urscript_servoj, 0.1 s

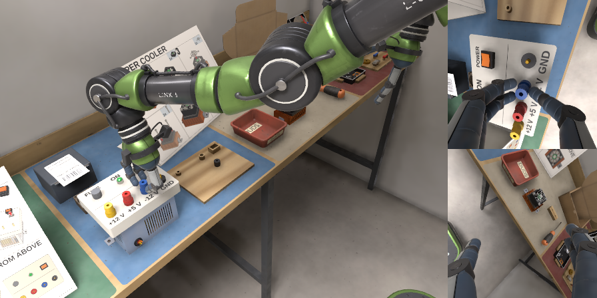R joints -14 -3 116 20 -113 31, 491 -79 217, 57 14 -81, 80 -30 51, 126, tips 0 -75 146, 12 74 147, -12 74 147. L joints 35 44 38 -10 -107 -23, 577 573 144, 23 6 -97, -95 -22 -23, 18, tips 0 18 145, 12 -17 146, -12 -17 146. Torso joints 826. Base. Camera -30 727 703, 66 -41 -63, -57 -82 -7
servoj([-0.2516, -0.0467, 2.0333, 0.3478, -1.9636, 0.5472]) # right
rq_move(0) # right
set_thumb([0.000, -0.075, 0.146]) # right
set_index([0.012, 0.074, 0.147]) # right
set_middle([-0.012, 0.074, 0.147]) # right
servoj([0.6066, 0.7655, 0.6691, -0.1759, -1.8590, -0.3945]) # left
rq_move(219) # left
set_thumb([0.000, 0.018, 0.145]) # left
set_index([0.012, -0.017, 0.146]) # left
set_middle([-0.012, -0.017, 0.146]) # left
set_torso([0.826])
set_base([0.000, 0.000, 0.0000])

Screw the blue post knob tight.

servoj([0.6227, 0.7785, 0.6430, 0.1229, -1.8745, 0.2756]) # left
rq_move(215) # left
set_index([0.012, -0.018, 0.146]) # left
set_middle([-0.012, -0.018, 0.146]) # left
set_base([0.000, 0.000, -0.0001])
